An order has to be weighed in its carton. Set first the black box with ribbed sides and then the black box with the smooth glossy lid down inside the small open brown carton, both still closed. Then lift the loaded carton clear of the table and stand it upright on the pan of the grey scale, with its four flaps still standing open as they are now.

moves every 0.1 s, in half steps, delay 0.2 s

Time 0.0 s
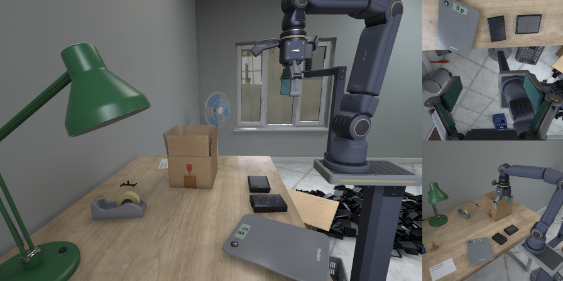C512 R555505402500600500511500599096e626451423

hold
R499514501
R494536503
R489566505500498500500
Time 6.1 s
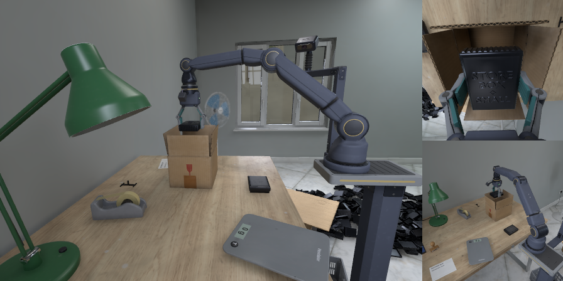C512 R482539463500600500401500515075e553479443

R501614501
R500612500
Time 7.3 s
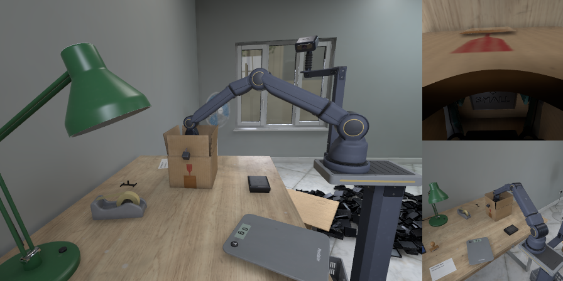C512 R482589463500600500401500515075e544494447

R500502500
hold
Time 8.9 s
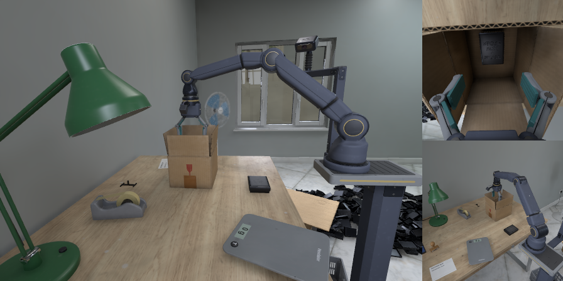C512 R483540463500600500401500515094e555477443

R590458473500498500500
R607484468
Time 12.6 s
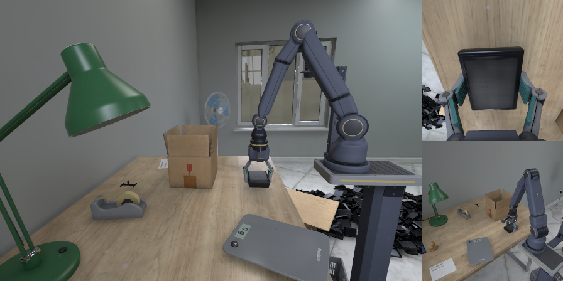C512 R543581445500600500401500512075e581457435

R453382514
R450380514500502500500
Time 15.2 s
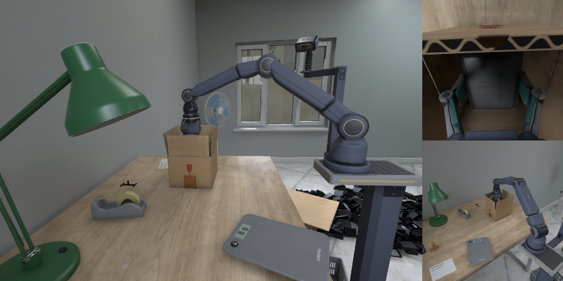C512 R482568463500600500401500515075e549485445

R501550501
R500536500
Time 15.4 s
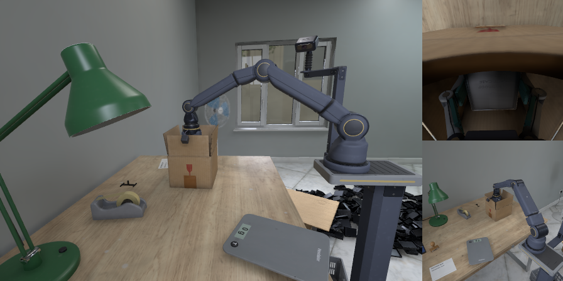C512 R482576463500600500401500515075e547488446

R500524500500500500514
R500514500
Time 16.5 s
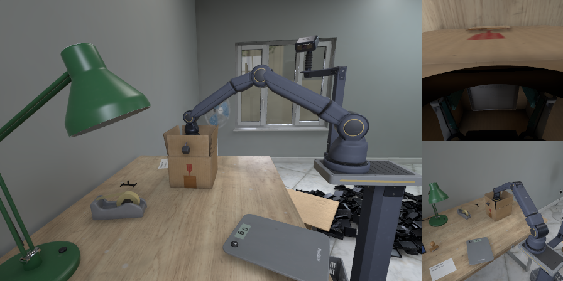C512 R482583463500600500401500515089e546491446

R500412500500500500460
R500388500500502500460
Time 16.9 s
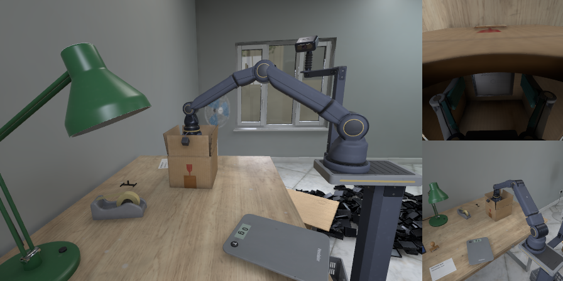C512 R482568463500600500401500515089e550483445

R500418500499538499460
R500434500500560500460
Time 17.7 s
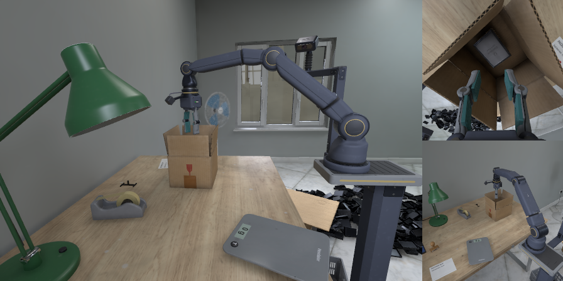C512 R482536461499600501440499580039e554477438

R492488447504574502500
R492498447504572499500
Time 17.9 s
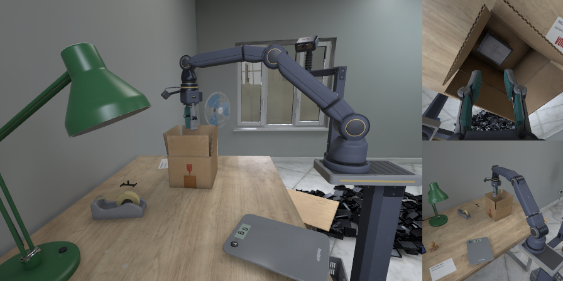C512 R481533457499600503466497594039e554476434

R493506449504554499500
R493510455503534500500
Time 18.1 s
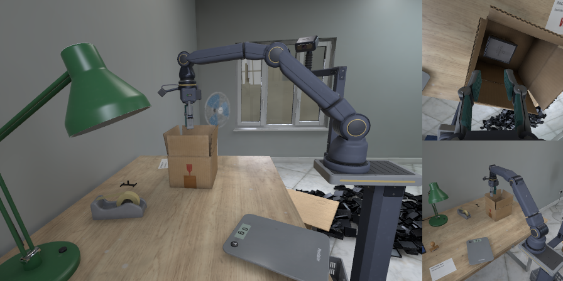C512 R480531451499600505493495600039e553476430

R495506472503516500500
hold
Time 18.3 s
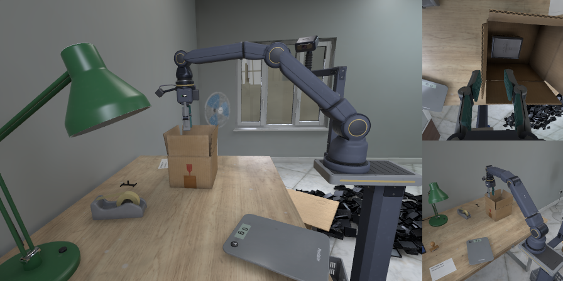C512 R479532446501600506510494599039e552476427

hold
hold
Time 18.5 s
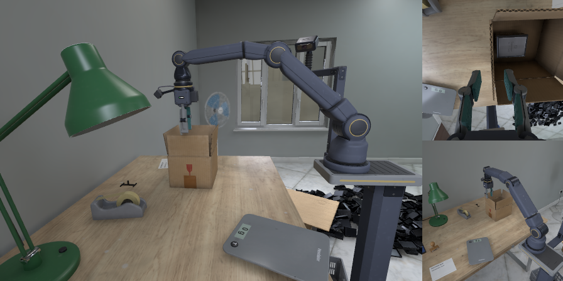C512 R479533444501600507515492599039e552477426

R501528501
R501560504
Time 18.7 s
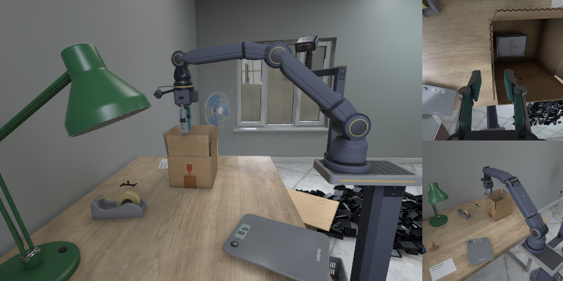C512 R479533444501600507515493599039e552477426

R501584504
R500594506500502500500
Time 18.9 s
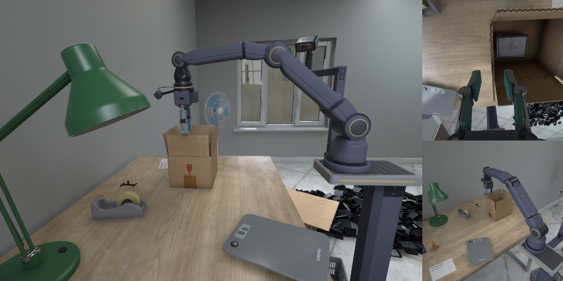C512 R479537444501600507515493599039e551477426

R500582506
R501560504500500500462
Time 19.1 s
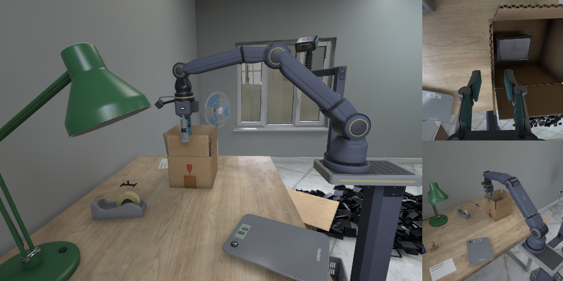C512 R479547444501600507515493599039e550478426

R503540503
R501528501
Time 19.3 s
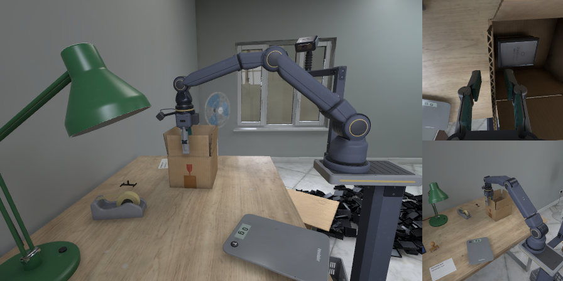C512 R479555445502600507515493599039e549480426

R500514503
hold
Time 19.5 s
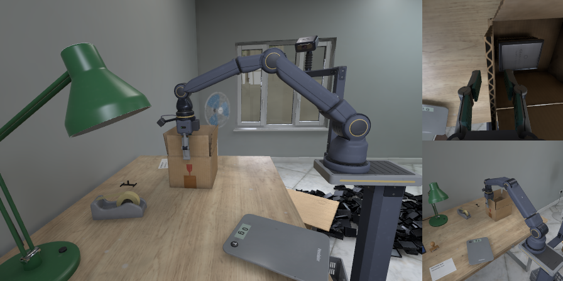C512 R479559445502600507515493599039e548481426

R500502500
hold
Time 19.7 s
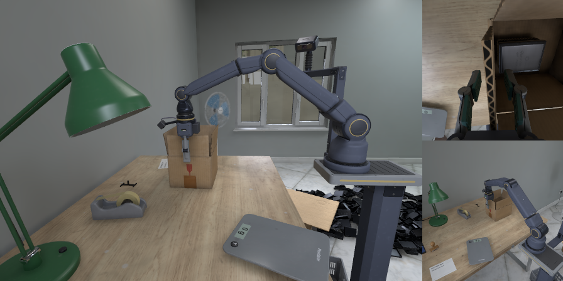C512 R479560446501600507515493599036e548481426

hold
hold
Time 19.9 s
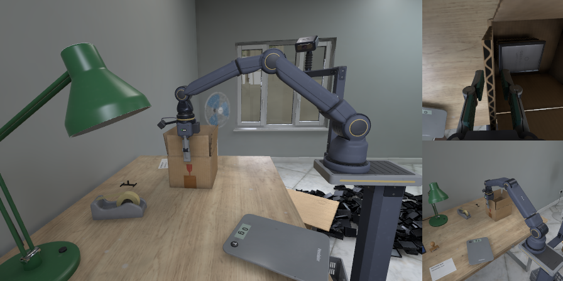C512 R479560445501600507515493599020e548481426

hold
hold
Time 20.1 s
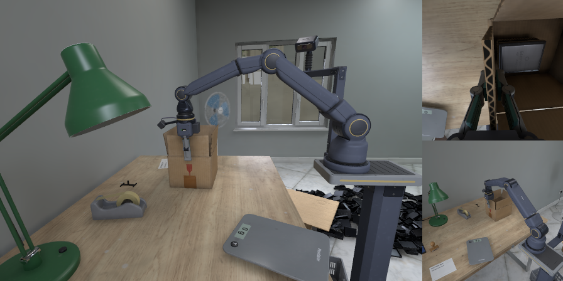C512 R479560445501600507515493599005e548481426

R500490500500500500500
R500478500
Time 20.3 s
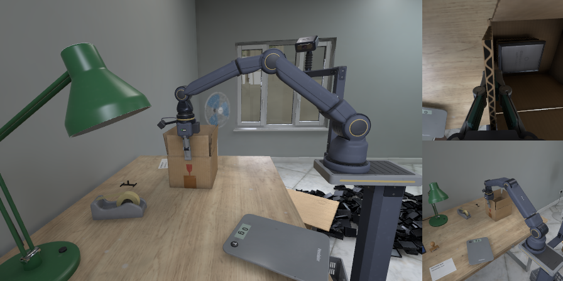C512 R479560445501600507515493599004e548481426

R499456501
R500444500
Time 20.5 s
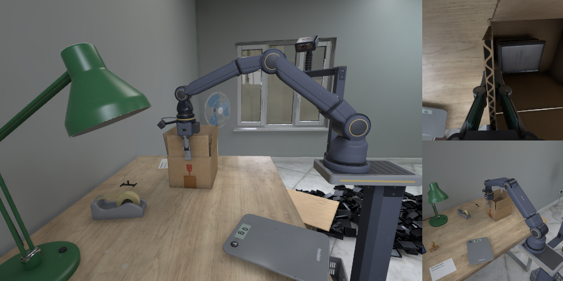C512 R479559445501600507515493599004e549480427

R501446501
R500456500
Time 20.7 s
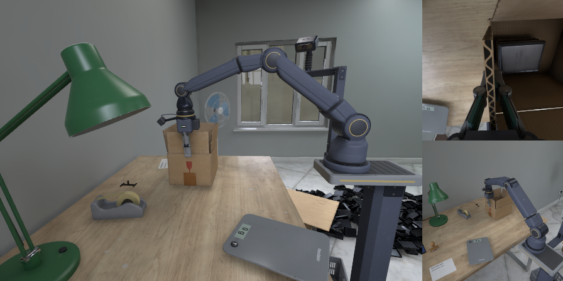C512 R479554445501600507515493599004e550479427

R500474500
hold
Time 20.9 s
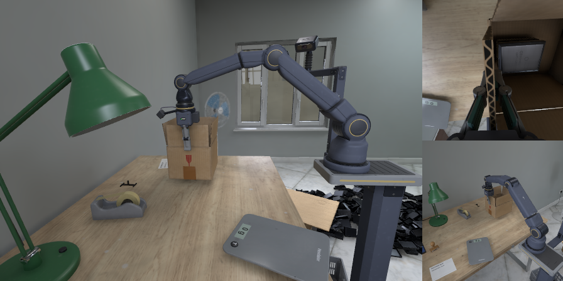C512 R479548445501600507515493599004e551478427

hold
hold
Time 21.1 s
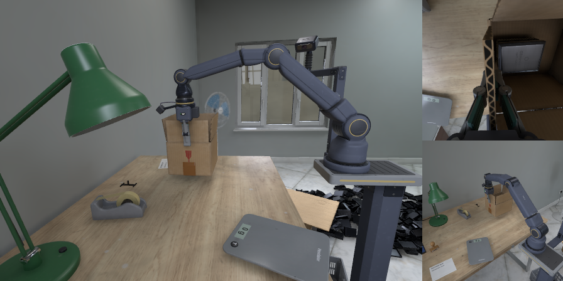C512 R479546445501600507515493599004e551477427

R506500489
R513500474
R523498451
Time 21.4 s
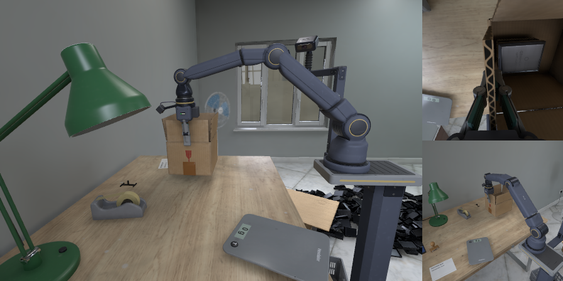C512 R479546445501600507515493599004e551477426

R532498432501502499500
R542498411501508499500
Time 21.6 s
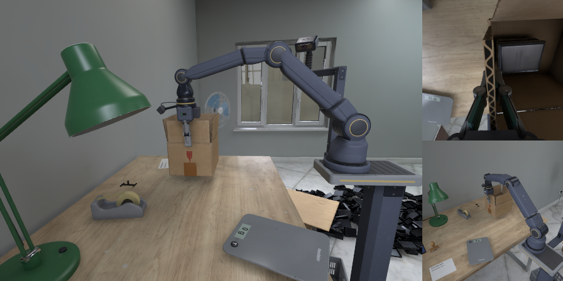C512 R481546441501600507515493599004e554474424

R550498398500510500500
R551498391500510500500
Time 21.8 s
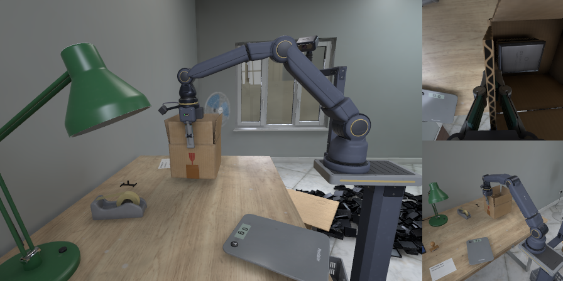C512 R485546433501600507517493598004e558470419

R553498390501512499500
R554500388501514499500
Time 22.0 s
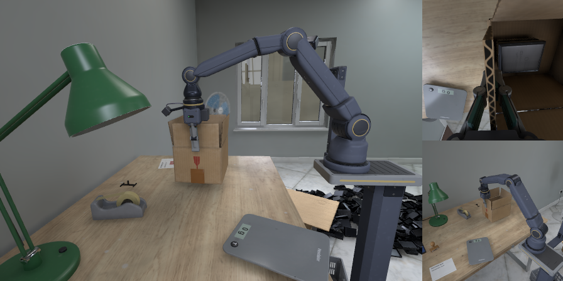C512 R491546421501600507521493598004e563467414

R553500390500514500500
R553498390499512499500
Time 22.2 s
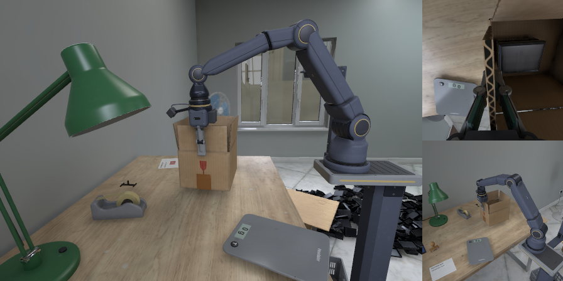C512 R497546409502600508526492596004e567464409

R553498390499512499500
R554500388501514499500
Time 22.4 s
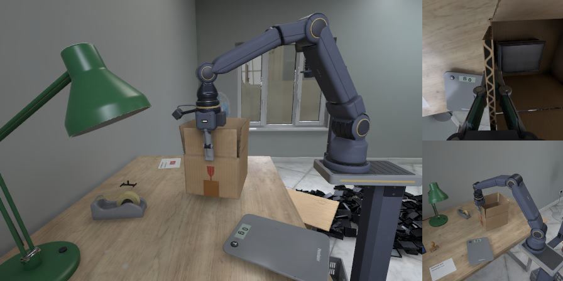C512 R502546397502600507531493595004e571463406

R553498390501514499500e527500455
R553500390500512500500
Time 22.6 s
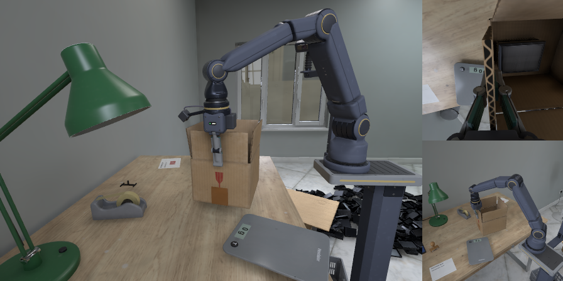C512 R508546384502600507536493593004e573462401

R553502390500512500500
R551506391500512500500
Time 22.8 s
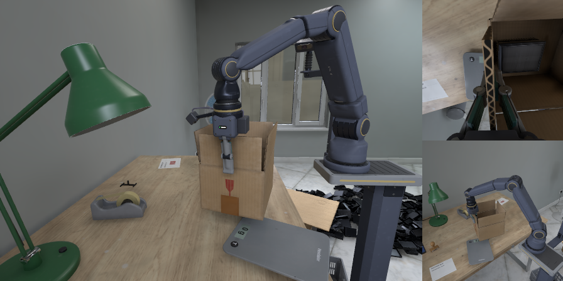C512 R514546372503600507541492591004e576462396

R551512394500510500500
R545516408500506500500
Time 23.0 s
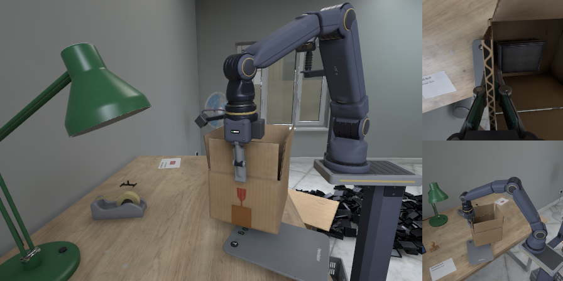C512 R520547360503600507545493589004e578464392

R536518425499504499500e497516473
R524514447e491514484
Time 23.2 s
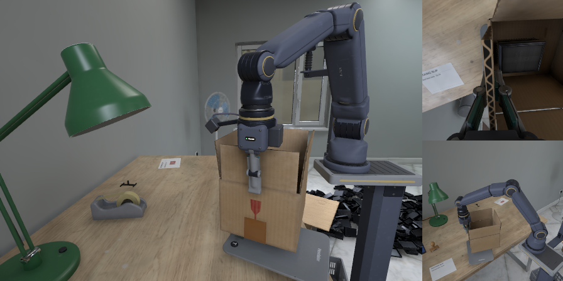C512 R525548348503600507548493587004e579465387

R515510469e490510493
R508504485
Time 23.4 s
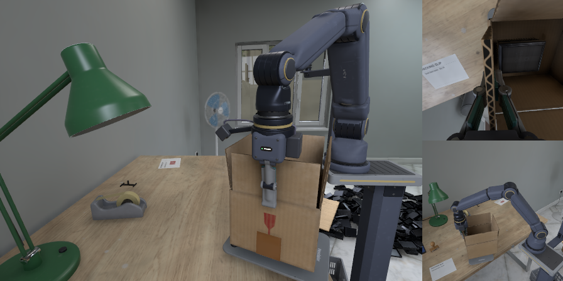C512 R529550341503600506549493587004e578467385

hold
hold
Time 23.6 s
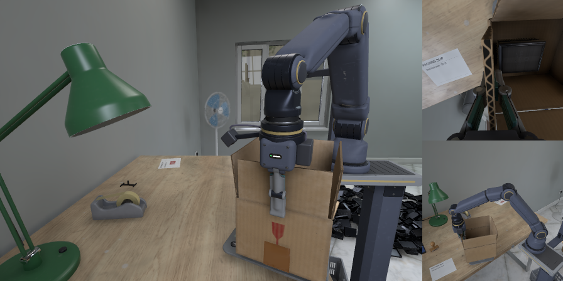C512 R530551338503600506549493587004e577468385

hold
R499508501
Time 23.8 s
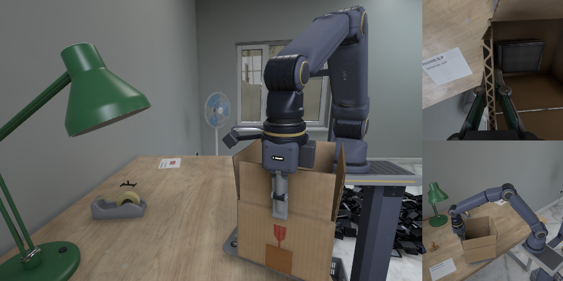C512 R530551338503600506549493587004e577468385

R499516501
R499516501
